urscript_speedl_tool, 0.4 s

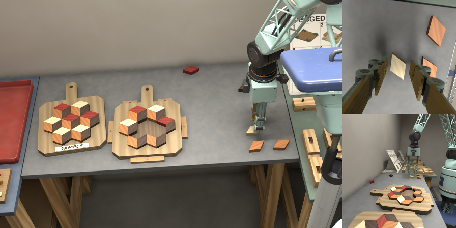R 216 1426 1171, -1 100 -1, 1 -1 -100, 46. Base. Camera 2285, -5 76 65, 100 6 0

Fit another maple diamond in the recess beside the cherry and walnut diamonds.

speedl(in_tool([-0.001, 0.000, 0.021, 0.00, -0.01, -0.01]), a=5)
rq_move(188)
set_base([0.000, 0.000, 0.000])
